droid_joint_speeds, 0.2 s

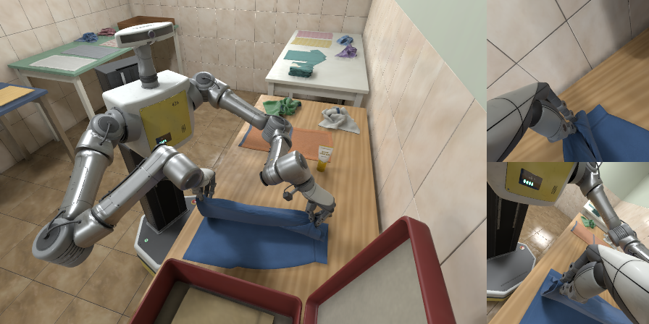R joints 53 58 -33 135 110 -81 -28, 432 -124 163, 1 0 -100, -36 93 0, 0, tips 17 41 135, 26 54 136, 8 54 136, -11 51 131. L joints 70 24 -55 80 33 -96 79, 781 61 122, -1 1 -100, -93 -37 0, 0, tips 17 -40 135, 25 -54 136, 3 -52 134, -11 -49 131. Torso joints 624. Base. Camera 935 -513 834, -49 59 -64, 77 63 0

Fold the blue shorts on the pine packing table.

[-0.09, 0.08, 0.01, -0.04, -0.02, -0.03, -0.16, 1.00, 0.000, 0.000, 0.000, 0.000, 0.000, 0.000, 0.000, 0.000, 0.000, 0.000, 0.000, 0.000, 0.05, -0.12, -0.07, -0.19, -0.03, 0.03, -0.02, 1.00, 0.000, 0.000, 0.000, 0.000, 0.000, 0.000, 0.000, 0.000, 0.000, 0.000, 0.000, 0.000, 0.000, 0.000, 0.000, 0.00]
